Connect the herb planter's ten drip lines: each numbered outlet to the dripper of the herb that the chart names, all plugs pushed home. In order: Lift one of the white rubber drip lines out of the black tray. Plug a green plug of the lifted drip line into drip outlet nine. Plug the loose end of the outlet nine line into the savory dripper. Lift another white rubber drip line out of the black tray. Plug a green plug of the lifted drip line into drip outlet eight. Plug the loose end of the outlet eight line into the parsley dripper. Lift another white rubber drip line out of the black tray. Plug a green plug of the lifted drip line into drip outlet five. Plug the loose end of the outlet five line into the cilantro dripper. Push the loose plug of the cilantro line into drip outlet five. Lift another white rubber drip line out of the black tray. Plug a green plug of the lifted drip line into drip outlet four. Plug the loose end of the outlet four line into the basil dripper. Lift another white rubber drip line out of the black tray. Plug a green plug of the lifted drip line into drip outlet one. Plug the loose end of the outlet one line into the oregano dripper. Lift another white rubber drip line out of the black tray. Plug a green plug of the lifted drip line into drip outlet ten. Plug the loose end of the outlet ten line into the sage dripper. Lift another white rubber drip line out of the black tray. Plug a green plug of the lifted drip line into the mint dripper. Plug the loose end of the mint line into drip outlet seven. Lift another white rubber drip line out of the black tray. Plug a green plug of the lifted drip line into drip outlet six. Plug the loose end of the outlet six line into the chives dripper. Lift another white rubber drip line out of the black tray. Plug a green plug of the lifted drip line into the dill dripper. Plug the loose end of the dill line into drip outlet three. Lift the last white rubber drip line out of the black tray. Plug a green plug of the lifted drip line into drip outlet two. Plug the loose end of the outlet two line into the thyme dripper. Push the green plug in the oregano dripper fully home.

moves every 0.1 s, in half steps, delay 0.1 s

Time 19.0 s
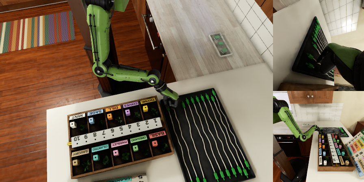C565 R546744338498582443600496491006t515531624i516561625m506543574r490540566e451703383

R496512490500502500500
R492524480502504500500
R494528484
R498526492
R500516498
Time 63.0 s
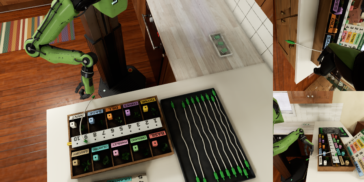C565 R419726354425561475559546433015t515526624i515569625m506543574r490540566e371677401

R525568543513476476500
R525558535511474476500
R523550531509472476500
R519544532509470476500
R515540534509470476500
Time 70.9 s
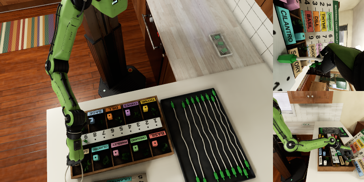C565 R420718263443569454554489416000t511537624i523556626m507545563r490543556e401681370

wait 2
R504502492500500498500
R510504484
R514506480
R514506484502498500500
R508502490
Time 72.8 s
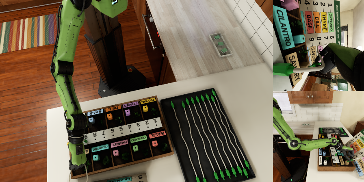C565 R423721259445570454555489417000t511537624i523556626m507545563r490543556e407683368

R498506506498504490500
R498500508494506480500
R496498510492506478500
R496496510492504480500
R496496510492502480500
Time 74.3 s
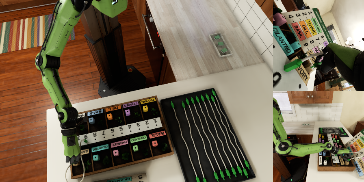C565 R422721265474580445545460420000t508539623i523555625m507545563r490543556e390678375

hold
hold
hold
hold
R500492500500500502500
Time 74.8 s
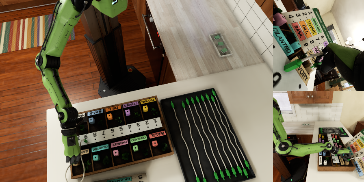C565 R422721265474580445545460420000t508539623i523555625m507545563r490543556e390678375

R498484498500502508500
R496488494502504516500
R496498492505506524500
R498506492509506530500
R500506494513504534500
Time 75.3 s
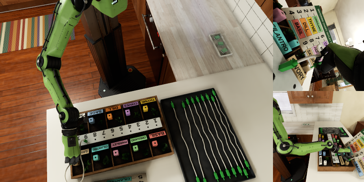C565 R421719264462577448547468418000t508539623i523555625m507545563r490543556e395680373

R504504496515502532500
R508502500515500530500
R510502502515500524500
R508502502512500518500
R506500502508500512500
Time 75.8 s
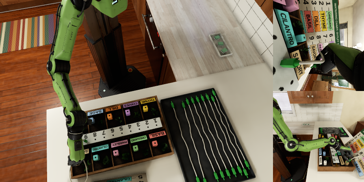C565 R421720264442571459551492415000t508539623i523555625m507545563r490543556e405683369

R504500502504498506500
hold
hold
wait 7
R500498502
hold
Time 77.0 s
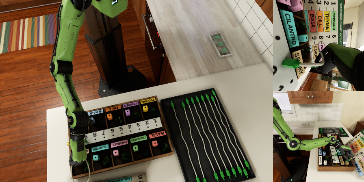C565 R422720264440569460552496415000t508539623i523555625m507545563r490543556e406683369

hold
hold
R500496500500500502500t508512496i496485494
R500492500t508510497i495487495
Rt508509498i496488496
Rt508509498
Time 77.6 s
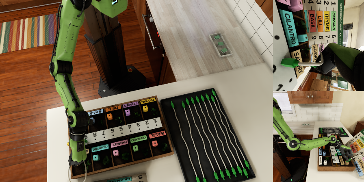C565 R422719264439569460552497415000t508536623i517557626m507545563r490543556e405683369

Ri501487496
hold
Rt506511497i501488496
hold
hold
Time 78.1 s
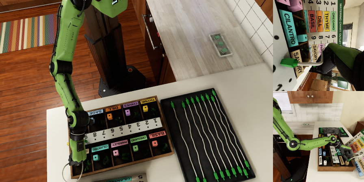C565 R422719264439569460552497415001t511534624i516557626m507545563r490543556e405683369

hold
hold
R502496496502504498500i502489496
R502496492504508496500
R504496492504508496500
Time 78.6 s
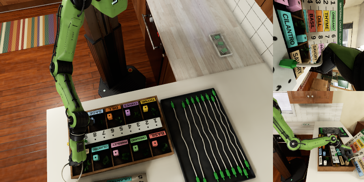C565 R422719263439570463550497413001t511534624i517557626m507545563r490543556e407682368

R502496494504506496500t504511497
R500498498502504498500
R500498500
hold
hold
hold
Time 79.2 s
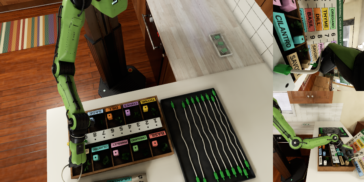C565 R423719262439572466547498412001t511534624i517557626m507545563r490543556e409682366

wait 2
R498502500
R496504498
R498506498
R500506500
R500508502
R500508502500498500500
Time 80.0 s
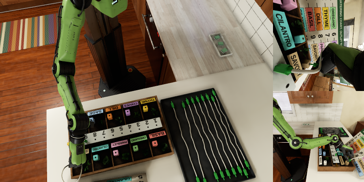C565 R422720262440572466547498412001t511534624i517557626m507545563r490543556e409682367

R502506502
R502504502
R500504502
hold
hold
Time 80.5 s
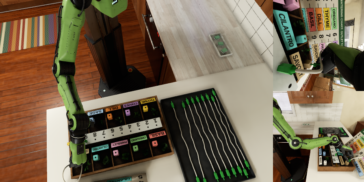C565 R422721262440572465548497412001t511535624i517557626m507545563r490543556e409683367

R500502500
hold
hold
hold
R500502502500500498500
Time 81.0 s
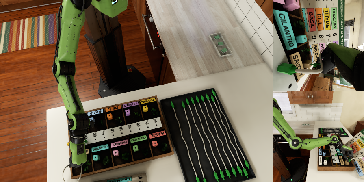C565 R422721262440572465548497412001t511535624i517557626m507545563r490543556e409683367

R502502504
R502502506500502498500
R504502506500502496500
R504502508500504494500
R502502508500504494500
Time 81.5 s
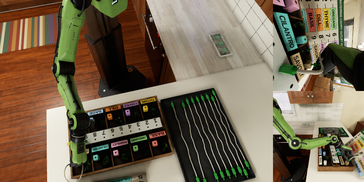C565 R423721263441573465547496412001t511535624i517557626m507545563r490543556e409683368

R500504506500506494500
R500504502502506496500
R500504502502506498500
hold
hold
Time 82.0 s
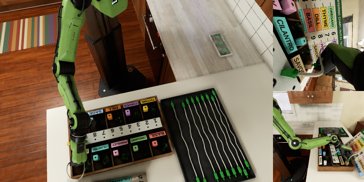C565 R423721264443575468543494410001t511535624i516557626m507545563r490543556e409683367

R500504502500500500500
hold
hold
hold
R498506504t505518495i503481493m500500501
Rt507528489i505471487r500500501
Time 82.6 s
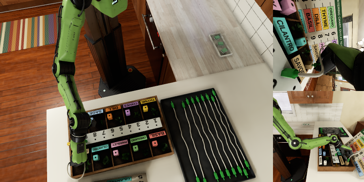C565 R423721264443575468543494410001t511535624i517557626m507545563r490543556e409683368

R498510504t507532486i505467483
R498514504502500500500i505466482r499500500
R496518504m500500499r500500499
R494520504
Rt509531486
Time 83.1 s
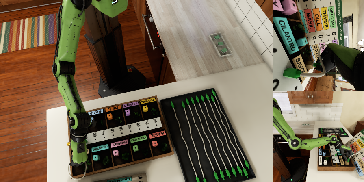C565 R424722264443576467544493410000t509537624i516557626m507545563r490543556e409683368

R494516506
R494516504
hold
hold
hold
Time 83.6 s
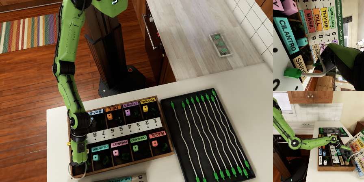C565 R424722264444576467544493410000t509537624i516557626m507545563r490543556e409683368

R494516504
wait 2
R492514506
R492516510
R490520510
R488524508
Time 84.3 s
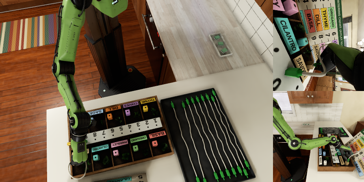C565 R424723265444575466544493410000t509538624i516558627m507545563r490543556e408684368

R488528508504502500500
R488530508
R488530506
R488530506
R490530506506502502500
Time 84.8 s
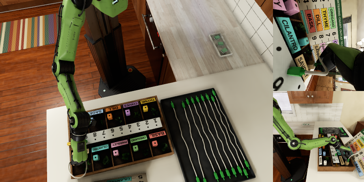C565 R424724265444576466544492411000t508539623i515559627m507545563r490543556e408684369

R490526506
R494514504
R496502502504504502500
R496500502
hold
